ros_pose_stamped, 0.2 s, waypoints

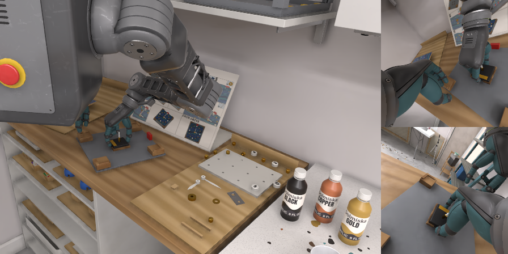R 461 -89 926, -3 -2 -100, -55 83 0, 37, tips 15 10 124, 15 78 125, 7 45 63, -10 43 56. L 433 29 995, 0 0 -100, -100 -5 0, 30, tips 15 -24 124, 24 -69 125, 6 -69 125, -10 -40 66. Base. Camera -572 -344 1522, 89 0 -45, 3 -100 6
right_pose: {position: {x: 0.4610, y: -0.0886, z: 0.9262}, orientation: {x: 0.289, y: -0.957, z: 0.004, w: 0.015}}
right_gripper: {position: 0.0367}
right_thumb: {thumb_x: 0.0147, thumb_y: 0.0099, thumb_z: 0.1243}
right_index: {index_x: 0.0147, index_y: 0.0783, index_z: 0.1253}
right_middle: {middle_x: 0.0067, middle_y: 0.0451, middle_z: 0.0629}
right_ring: {ring_x: -0.0103, ring_y: 0.0431, ring_z: 0.0560}
left_pose: {position: {x: 0.4326, y: 0.0286, z: 0.9952}, orientation: {x: -0.724, y: 0.689, z: 0.001, w: 0.001}}
left_gripper: {position: 0.0298}
left_thumb: {thumb_x: 0.0150, thumb_y: -0.0242, thumb_z: 0.1245}
left_index: {index_x: 0.0236, index_y: -0.0692, index_z: 0.1252}
left_middle: {middle_x: 0.0058, middle_y: -0.0687, middle_z: 0.1254}
left_ring: {ring_x: -0.0098, ring_y: -0.0403, ring_z: 0.0661}
base: {forward: 0.0000, left: 0.0000, turn_left: 0.000}

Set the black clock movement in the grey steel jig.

right_pose: {position: {x: 0.4610, y: -0.0886, z: 0.9322}, orientation: {x: 0.289, y: -0.957, z: 0.004, w: 0.011}}
right_gripper: {position: 0.0456}
right_thumb: {thumb_x: 0.0147, thumb_y: 0.0019, thumb_z: 0.1243}
right_index: {index_x: 0.0147, index_y: 0.0883, index_z: 0.1253}
right_middle: {middle_x: 0.0067, middle_y: 0.0441, middle_z: 0.0659}
right_ring: {ring_x: -0.0103, ring_y: 0.0421, ring_z: 0.0580}
left_pose: {position: {x: 0.4329, y: 0.0283, z: 0.9949}, orientation: {x: -0.724, y: 0.689, z: 0.001, w: 0.001}}
left_gripper: {position: 0.0291}
left_thumb: {thumb_x: 0.0152, thumb_y: -0.0240, thumb_z: 0.1245}
left_index: {index_x: 0.0237, index_y: -0.0690, index_z: 0.1254}
left_middle: {middle_x: 0.0058, middle_y: -0.0689, middle_z: 0.1254}
left_ring: {ring_x: -0.0098, ring_y: -0.0395, ring_z: 0.0662}
base: {forward: -0.0001, left: -0.0001, turn_left: 0.000}
